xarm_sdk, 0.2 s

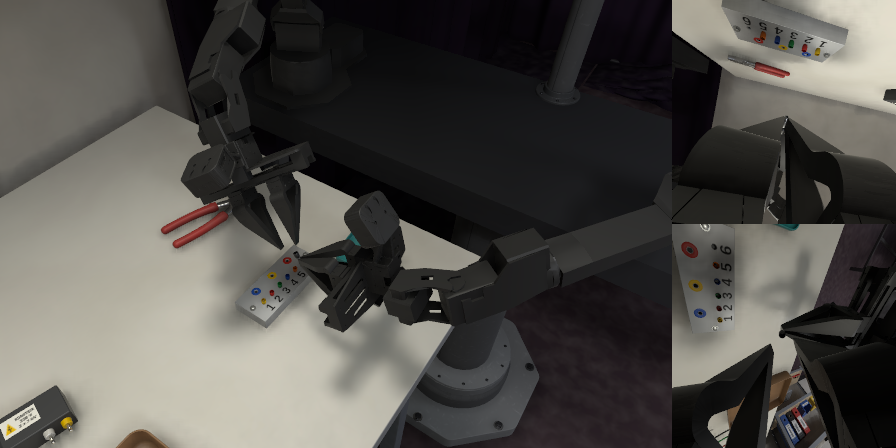R 519 -133 948, 16 57 -80, -46 76 45, 20. L 514 -104 921, 5 -95 -29, 100 4 3, 3. Camera 846 181 1433, -57 -41 -71, -58 82 -1
right.set_servo_cartesian([518.6, -133.4, 948.1, 150.5, 22.6, -161.2])
right.set_gripper_position(263)
left.set_servo_cartesian([514.1, -104.3, 920.6, 173.7, 72.9, 86.4])
left.set_gripper_position(33)

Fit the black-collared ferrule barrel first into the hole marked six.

right.set_servo_cartesian([516.4, -128.8, 941.0, 150.5, 22.6, -161.2])
right.set_gripper_position(271)
left.set_servo_cartesian([514.1, -104.3, 920.6, 174.0, 72.8, 86.7])
left.set_gripper_position(0)
